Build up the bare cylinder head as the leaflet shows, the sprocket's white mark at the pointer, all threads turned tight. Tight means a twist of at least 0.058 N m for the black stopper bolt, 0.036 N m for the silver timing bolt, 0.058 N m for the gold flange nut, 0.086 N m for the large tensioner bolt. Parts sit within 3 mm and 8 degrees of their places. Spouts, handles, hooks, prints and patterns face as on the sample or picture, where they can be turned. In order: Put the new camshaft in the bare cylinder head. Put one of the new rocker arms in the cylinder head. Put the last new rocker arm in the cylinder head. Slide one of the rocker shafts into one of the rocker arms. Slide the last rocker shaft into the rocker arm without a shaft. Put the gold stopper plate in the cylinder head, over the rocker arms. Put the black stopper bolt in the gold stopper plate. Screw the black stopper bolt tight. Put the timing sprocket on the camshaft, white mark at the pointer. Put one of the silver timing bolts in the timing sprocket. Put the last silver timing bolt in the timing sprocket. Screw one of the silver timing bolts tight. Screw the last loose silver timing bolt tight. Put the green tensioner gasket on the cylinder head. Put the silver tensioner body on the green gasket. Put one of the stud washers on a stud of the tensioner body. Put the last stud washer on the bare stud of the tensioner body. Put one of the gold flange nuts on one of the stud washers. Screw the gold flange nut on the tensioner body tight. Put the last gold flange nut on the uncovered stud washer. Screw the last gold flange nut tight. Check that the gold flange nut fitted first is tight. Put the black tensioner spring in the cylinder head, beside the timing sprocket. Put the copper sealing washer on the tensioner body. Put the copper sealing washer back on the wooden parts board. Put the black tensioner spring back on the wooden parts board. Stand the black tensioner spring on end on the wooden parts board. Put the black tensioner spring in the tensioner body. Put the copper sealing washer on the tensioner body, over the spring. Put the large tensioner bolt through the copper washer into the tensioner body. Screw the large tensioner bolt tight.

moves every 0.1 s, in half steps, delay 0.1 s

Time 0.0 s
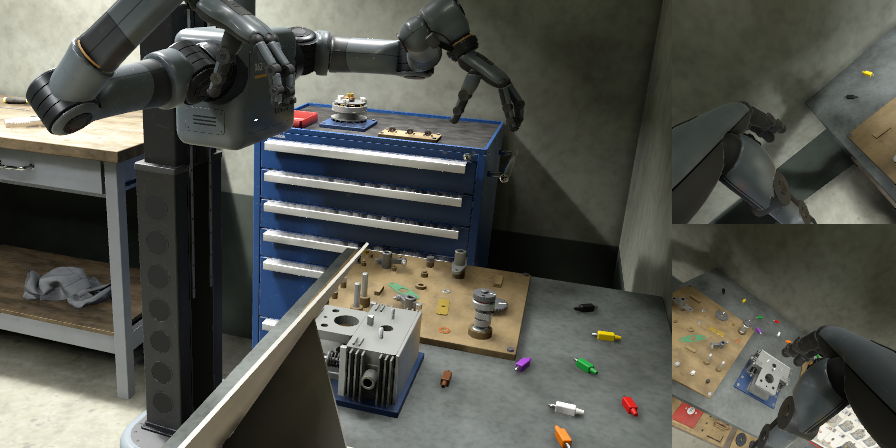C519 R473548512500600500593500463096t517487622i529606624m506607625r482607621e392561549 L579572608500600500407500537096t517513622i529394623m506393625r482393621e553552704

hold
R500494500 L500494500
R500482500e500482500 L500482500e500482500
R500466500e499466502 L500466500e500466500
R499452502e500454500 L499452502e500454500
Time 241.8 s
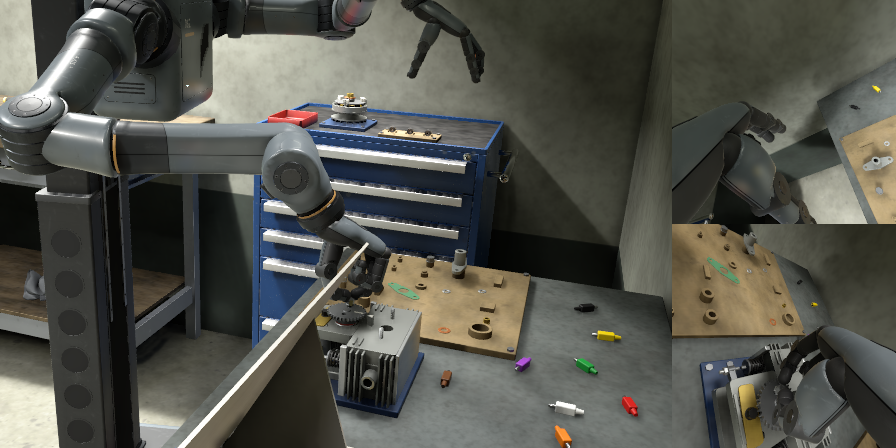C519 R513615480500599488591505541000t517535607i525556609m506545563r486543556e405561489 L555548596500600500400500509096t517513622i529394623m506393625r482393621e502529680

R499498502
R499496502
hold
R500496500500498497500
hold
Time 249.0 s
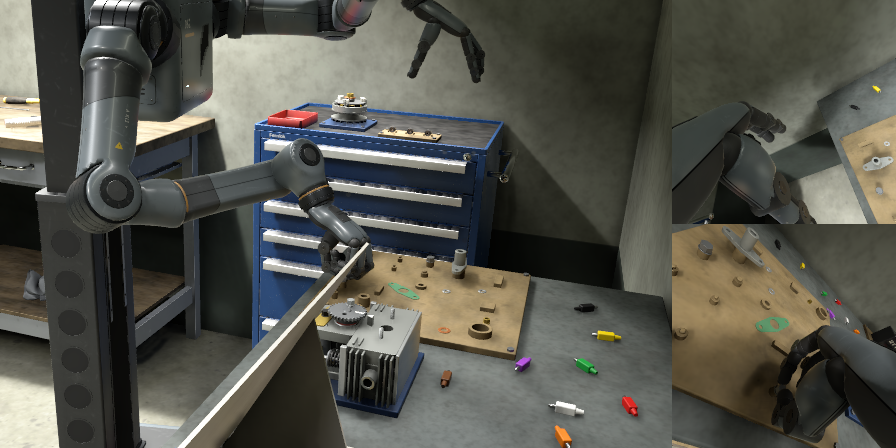C519 R511634547493599488589501454000t517535607i525556609m506544575r487540566e419590511 L555548596500600500400500509096t517513622i529394623m506393625r482393621e502529680

R500494500t501505498i500496498m500500497r500500497
R500484500i500495498m500500497r500500497
R500476500t501506498m500500497r500500497
R500476500i500494497m500500497r500500497
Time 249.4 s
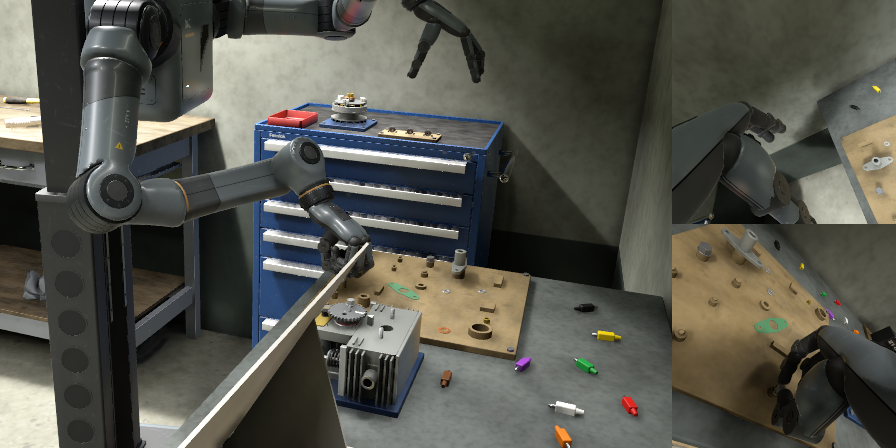C519 R511633547493599488589501454000t517535607i525555609m506544571r487540562e419590511 L555548595500600500400500509096t517513622i529394623m506393625r482393621e502529680

R499482502t501507497m500500497r500500497
R500490500m500500497
R500496500
Rm500500497r500501499
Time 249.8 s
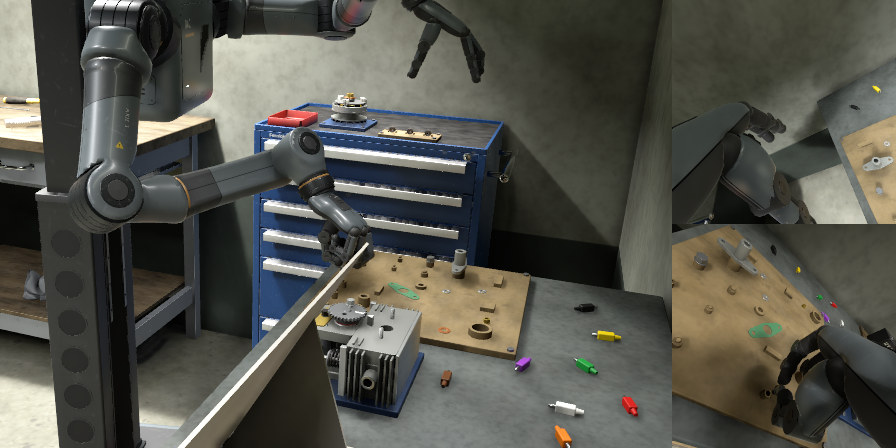C519 R511629547493599488589501454000t517535608i525555609m506544567r487540559e419590511 L555548596500600500400500509096t517513622i529394623m506393625r482393621e502529680

hold
R500498500
R500490497500496500500m500501499r500501499
R499474494500492500500
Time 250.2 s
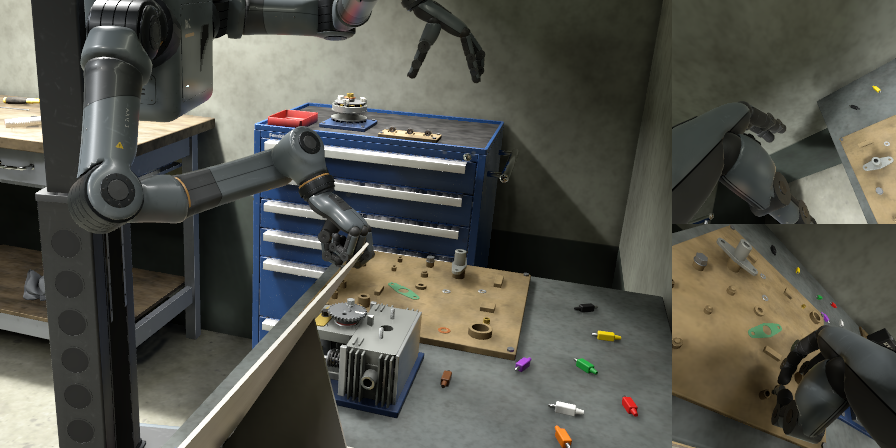C519 R511629547493599488589501454000t517535608i525555609m506544564r487541558e419590511 L555548595500600500400500509096t517513622i529394623m506393625r482393621e502529680

R499452484500486500500e498476472
R499434470500480500500
R500430448498474499500
R500436431498470499500
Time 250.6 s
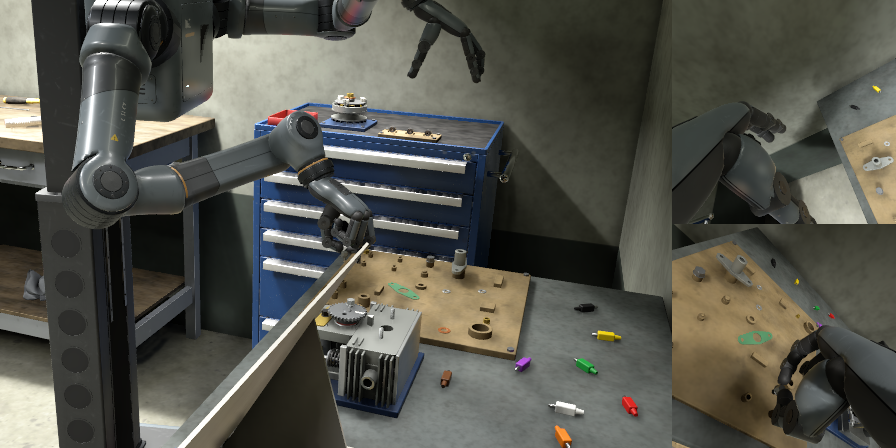C519 R511619543494599487593501463000t517535608i525555609m506545563r487542557e419585505 L555548596500600500400500509096t517513622i529394623m506393625r482393621e502529680

R499448418500468500500
R499458411500468500500
R500468407498470499500
R499476404500470497500
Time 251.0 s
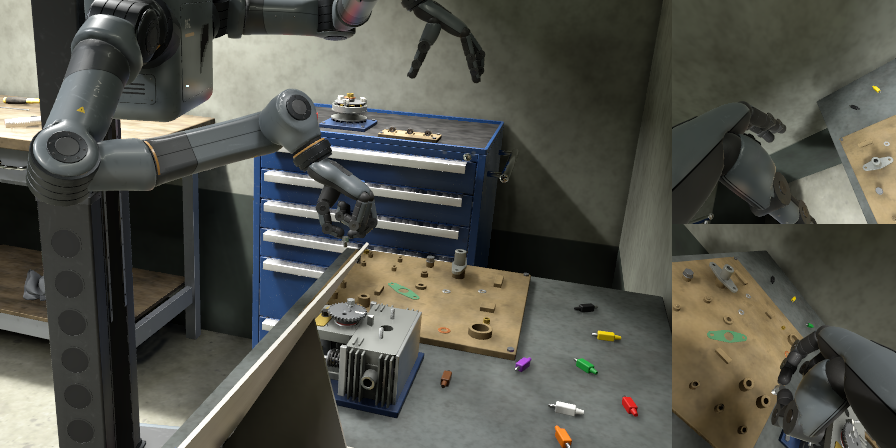C519 R511608526498599486599500485000t517535608i525555609m506545563r487542557e409572494 L555548595500600500400500509096t517513622i529394623m506393625r482393621e502529680

R499482401500470497500
R500488400498470499500
R500492400498470499500
R501496398500470497500
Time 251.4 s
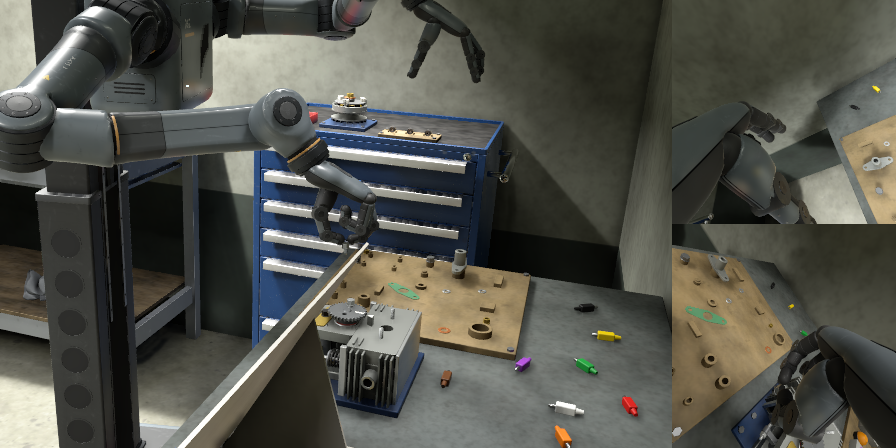C519 R511604505502599485600499508000t517535608i525555609m506545563r487542557e398559490 L555548595500600500400500509096t517513622i529394623m506393625r482393621e502529680

R500500400500470497500
R501508405498472499500
R500522417498474499500
R500532434498476499500
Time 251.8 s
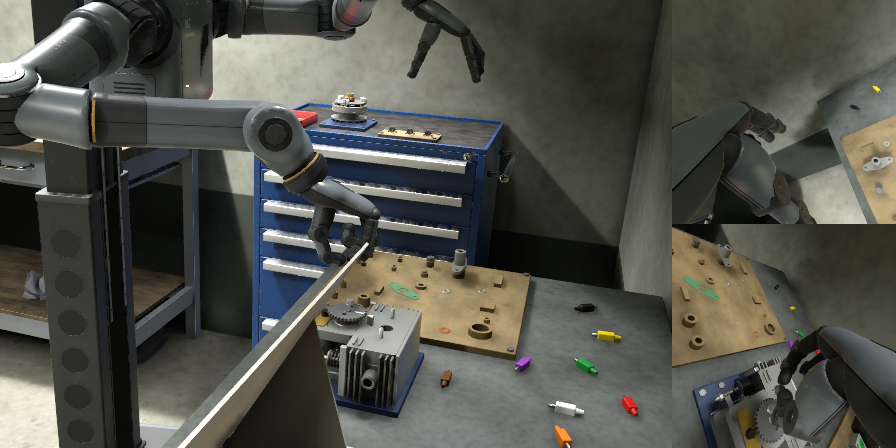C519 R511604484507599486596498529000t517535608i525555609m506545563r487542557e397551487 L555548595500600500400500509096t517513622i529394623m506393625r482393621e502529680

R498532462500484500500
R500522483500490500500
R500512497
hold
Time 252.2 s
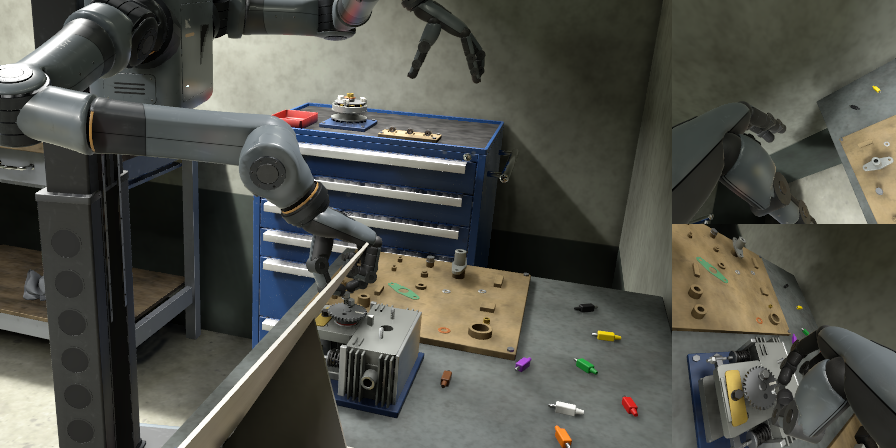C519 R511610474509599487591497542000t517535608i525555609m506545563r487542557e400552487 L555548595500600500400500509096t517513622i529394623m506393625r482393621e502529680

R499500502
hold
hold
R500504500499502502500
R500506500499502504500
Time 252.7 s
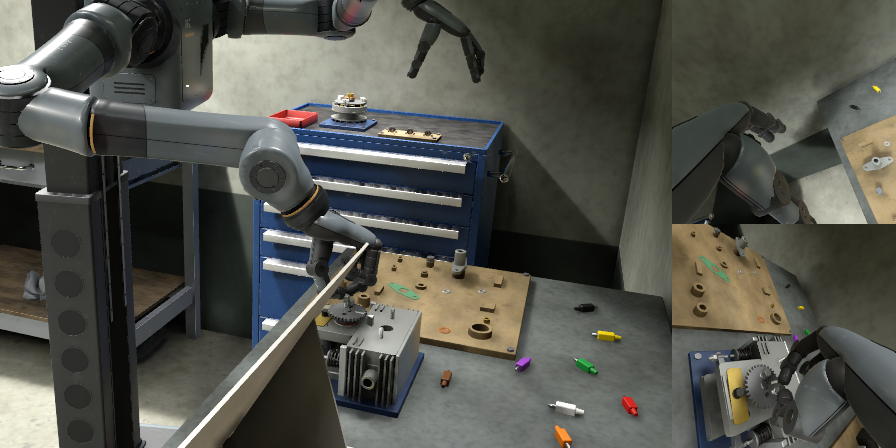C519 R511611474509599487591497542000t517535608i525555609m506545563r487542557e400552487 L555548595500600500400500509096t517513622i529394623m506393625r482393621e502529680

R500510500
R500512500499502502500
R500512500
R500506500
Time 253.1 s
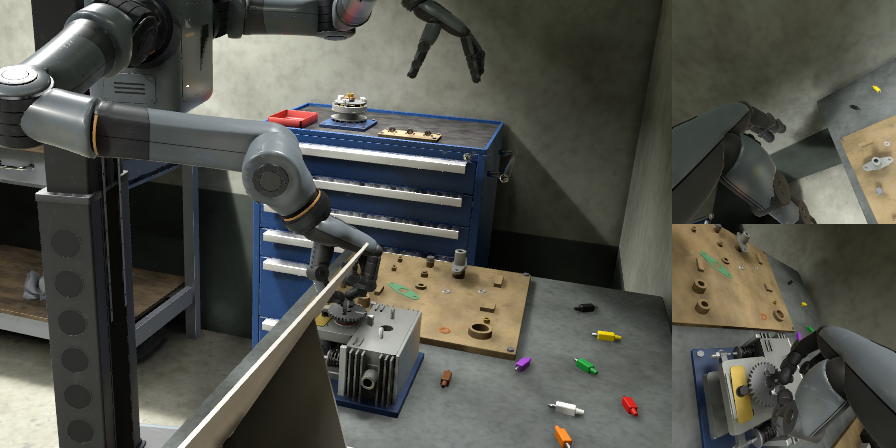C519 R511613474507599486591499541000t517535608i525555609m506545563r487542557e401552486 L555548595500600500400500509096t517513622i529394623m506393625r482393621e502529680

hold
hold
R499502502
R500504500
R500506500
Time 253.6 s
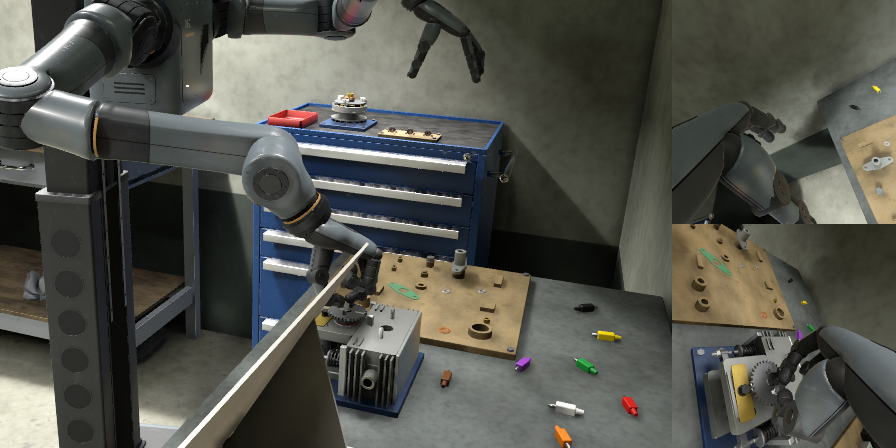C519 R511614474507599486591499540000t517535608i525555609m506545563r487542557e401553487 L555548595500600500400500509096t517513622i529394623m506393625r482393621e502529680

R500504500
hold
hold
hold
R498502499500534503500t501508497r500501499
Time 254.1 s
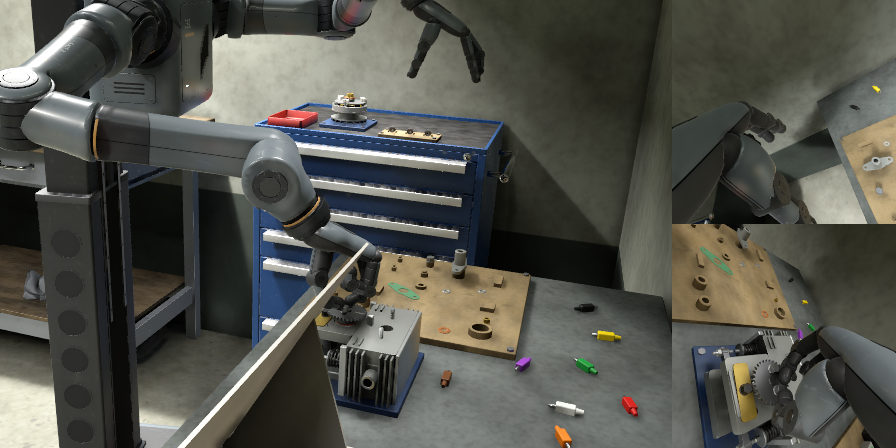C519 R511615474507599486591499540000t517535608i525555609m506545563r487542557e401553487 L555548595500600500400500509096t517513622i529394623m506393625r482393621e502529680

R498502499500570503500t501508496i499493496e479522512
R498502499500588500500
R498502499500598497500
R500502497498606499500
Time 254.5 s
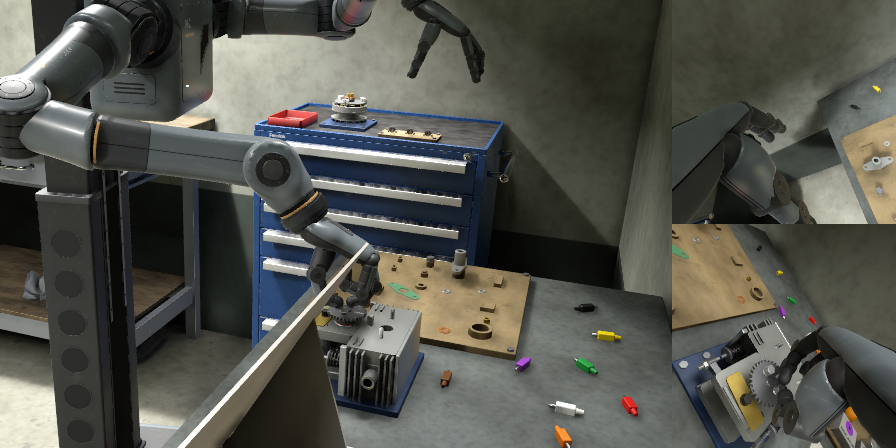C519 R511615474499599485600501500000t517535608i525555609m506545563r486543556e398558489 L555548596500600500400500509096t517513622i529394623m506393625r482393621e502529680

R500502497500608500500
R498502496500608500500
R498502496498610499500
R498502496497610500500
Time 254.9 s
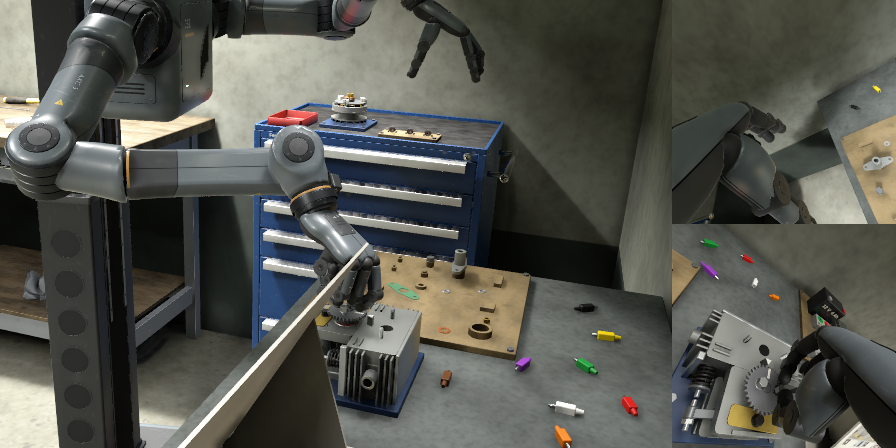C519 R510615474489599490571500430000t517535608i525555609m506545563r486543556e406573496 L555548596500600500400500509096t517513622i529394623m506393625r482393621e502529680

R498500496499608502500
R498500496499584502500t501505498i500497498
R500500497499542502500t500501500i500501500
R498500496t500499500i500502500 L498500496
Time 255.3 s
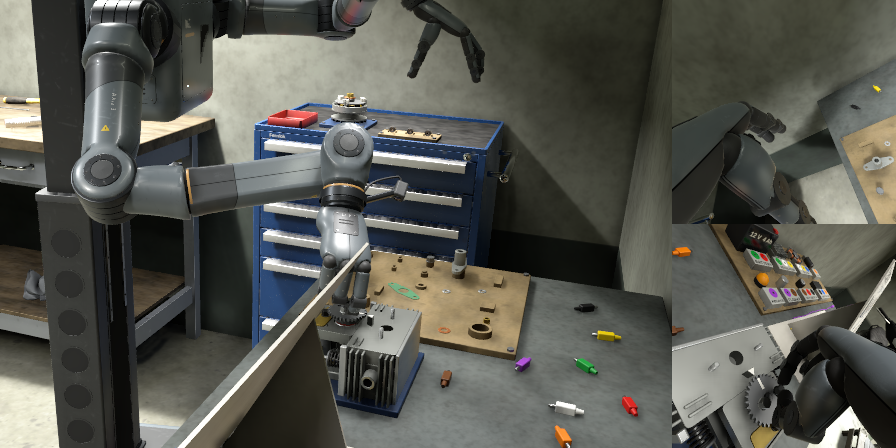C519 R509615474485599499507500400000t517534608i525554609m506545563r486543556e425583504 L555548596500600500400500509096t517513622i529394623m506393625r482393621e502529680

R498498496500500500500i500503500 L497498498
R498502499501474488500t500498499i500503500e456492486
R500506500499432470500t500498499i500503500
R498504503501402467500t501498500
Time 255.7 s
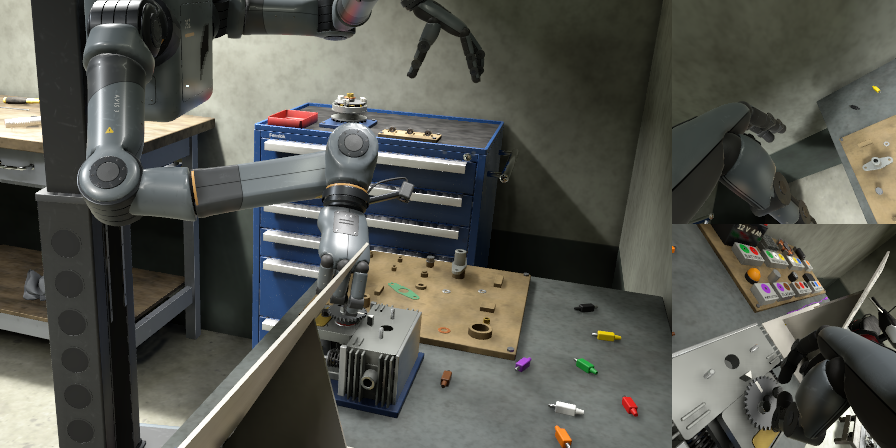C519 R509615474488599499508500400002t516532608i525557608m506545563r486543556e423583503 L555548595500600500400500509096t517513622i529394623m506393625r482393621e502529680

R496500502502394480500 L496498499
R500498500500394493500m500500501r500500501e415432467
R504500501501394498500t500502500i500501500m500499505r500499505
R506498502501398498500t500502500m500500506
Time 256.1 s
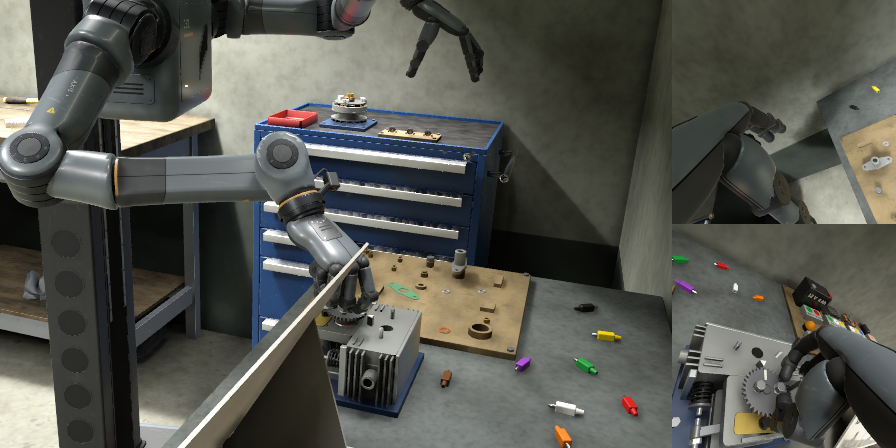C519 R509615474504600498573495432005t517530608i525559609m506545564r486543556e399573497 L555548595500600500400500509096t517513622i529394623m506393625r482393621e503529680

R504498501501406498500m500500506r500499505
R503496500501418498500m500500506r500499505
R503496500501448498500m500499505r500499505
Rm500500503
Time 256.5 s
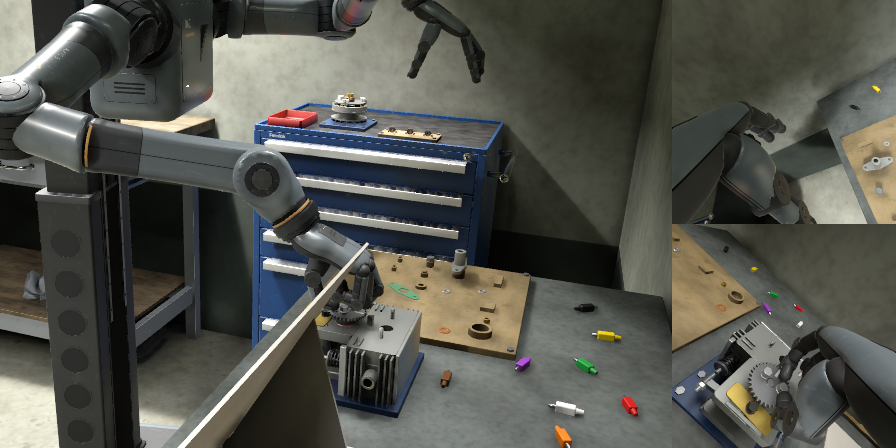C519 R510616474504600502600496494003t517532608i525560609m506544571r487541563e397554488 L555548595500600500400500509096t517513622i529394623m506393625r482393621e502529680

R500498500
Rm500500501
R499500502500496500500
R499500502498476499500
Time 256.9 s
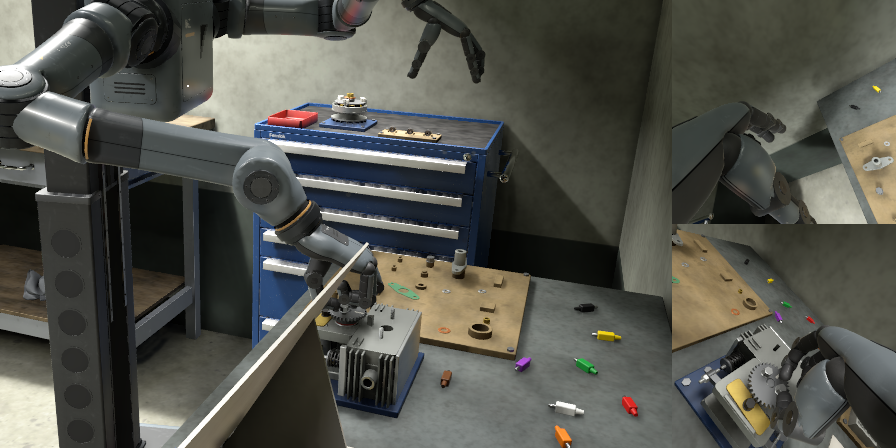C519 R511615474504600502600496503003t517532608i525560609m506544574r487541566e398552487 L555548596500600500400500509096t517513622i529394623m506393625r482393621e502529680

R500500500498456499500t500503500i500498500
R503500500501446498500t500505500i499495500
R503502502501448498500
R500502503500466500500t500504500i499495500
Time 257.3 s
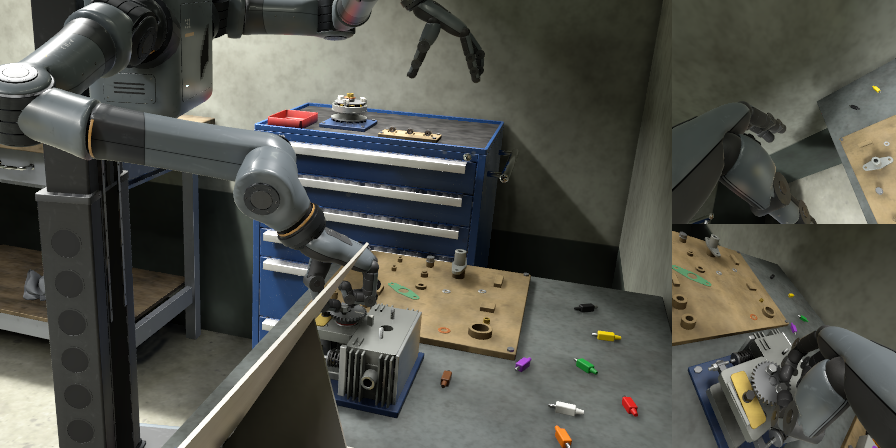C519 R510615474504600503596495529000t517535608i525558609m506544575r487541566e402552486 L555548595500600500400500509096t517513622i529394623m506393625r482393621e502529680

R499502502t501501499i500499499
Rt501504497i500497497m500500497r500500498
R500502500500508500500t502506496i500494495r500500497
R498502499500536500500m500500497
